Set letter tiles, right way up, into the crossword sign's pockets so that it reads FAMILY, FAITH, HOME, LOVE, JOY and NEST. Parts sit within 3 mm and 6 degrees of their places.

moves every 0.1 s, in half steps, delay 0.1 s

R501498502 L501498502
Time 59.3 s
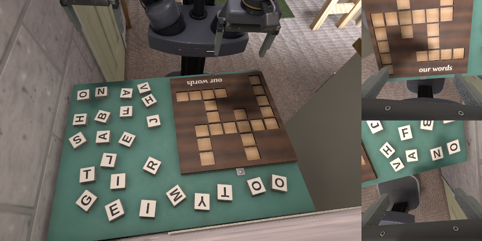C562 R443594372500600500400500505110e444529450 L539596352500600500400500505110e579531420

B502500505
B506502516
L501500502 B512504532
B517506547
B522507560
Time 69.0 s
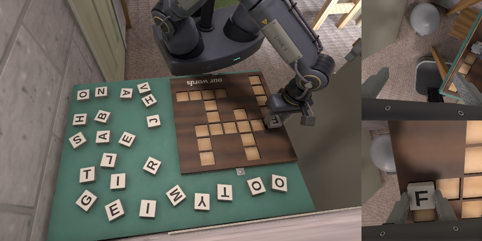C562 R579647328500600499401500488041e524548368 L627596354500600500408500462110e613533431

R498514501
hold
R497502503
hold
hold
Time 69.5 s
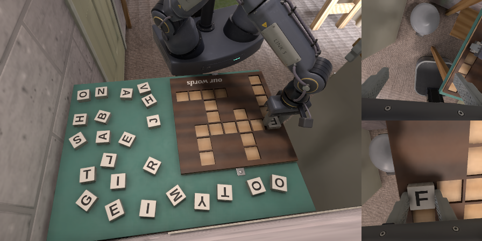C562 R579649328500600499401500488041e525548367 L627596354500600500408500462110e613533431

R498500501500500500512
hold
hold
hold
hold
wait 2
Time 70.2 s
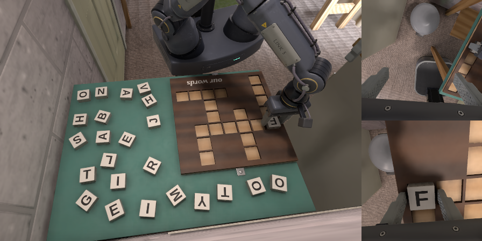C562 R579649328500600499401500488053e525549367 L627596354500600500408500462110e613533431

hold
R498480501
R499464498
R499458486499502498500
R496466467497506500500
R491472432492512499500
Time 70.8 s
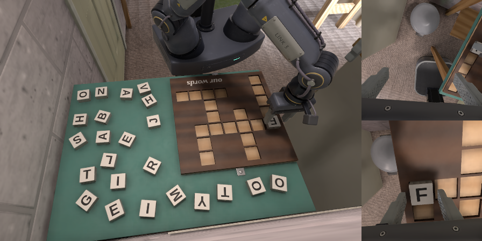C562 R579642325500600498401500490053e523547368 L627596354500600500408500462110e613533431

R488480406489518499500
R485488391487520500500
R487496389487520500500
R487500384487522500500
R488502388487520500500
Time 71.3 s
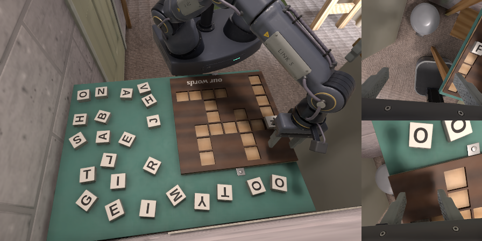C562 R576640297499599488400500507053e527556360 L627596354500600500408500462110e613533431

R487510399487518500500
R488518414487516500500
R493530441491512502500
R496532470496506501500
R498522488497502500500
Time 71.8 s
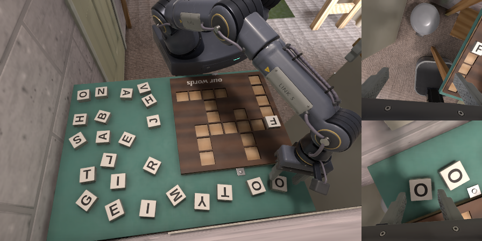C562 R574646278496598481402500520053e531571352 L627596354500600500408500462110e613533431

hold
hold
hold
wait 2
R498506501
R498516501
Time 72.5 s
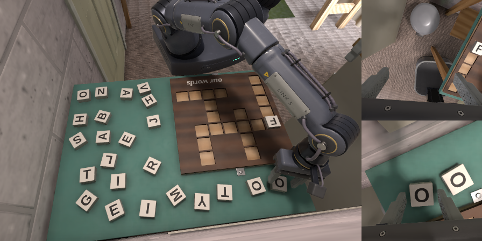C562 R574647277496598480402500520053e531572352 L627596354500600500408500462110e613533431

R498520501
R498518501499500498482
R498512501
R498506501
R498502501
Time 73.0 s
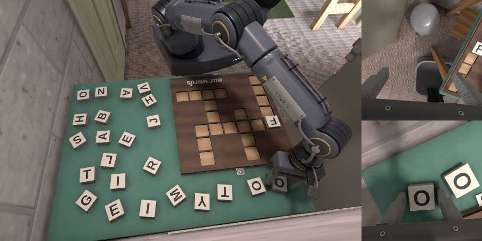C562 R574651277497598480402501520049e531573351 L627596354500600500408500462110e613533431

hold
hold
R498500501500500500492
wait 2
R497480503
R497460505500500503500
R493442516498498501500
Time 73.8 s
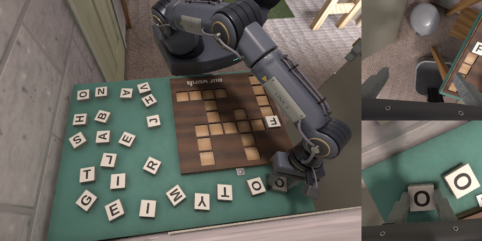C562 R574649277496598480402500520041e531572352 L627596353500600500408500462110e613533431

R484444534500492500500
R469450559500484500500
R456468585501478502500
R451482600500474500500
R447498603500474500500
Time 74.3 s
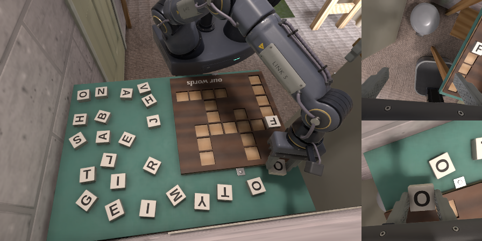C562 R567638292498598479400500507041e520550363 L627596354500600500408500462110e613533431

R450510596501476502500
R458518581503480500500
R472524557503486500500
R484528534501492502500
R493528514
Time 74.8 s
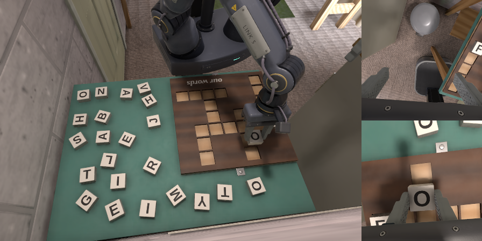C562 R557642312502598479401500489041e511540371 L627596354500600500408500462110e613533431

R497526505
R497516503
hold
R498498501
hold
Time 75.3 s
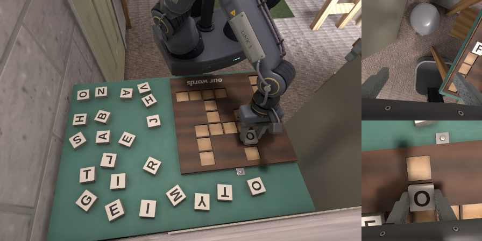C562 R557646313502598479401499489041e512541370 L627596354500600500408500462110e613533431

hold
R501502502
R501506502
R501510502
R498512501
R498508501
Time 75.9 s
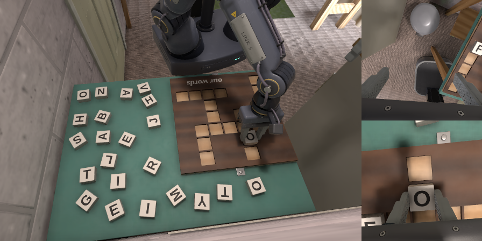C562 R557648313502598479401499489041e513542369 L627596354500600500408500462110e613533431

hold
hold
R498498501499500498512
hold
hold
hold
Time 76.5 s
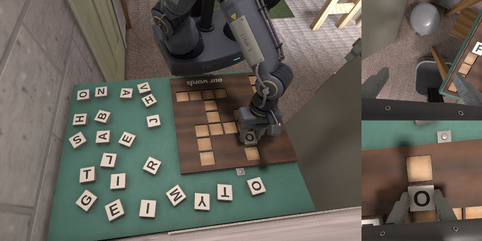C562 R557648312502598479401500489041e513542369 L627596354500600500408500462110e613533431

hold
hold
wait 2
R500482503
R496466501502500499500
R485460491503506497500
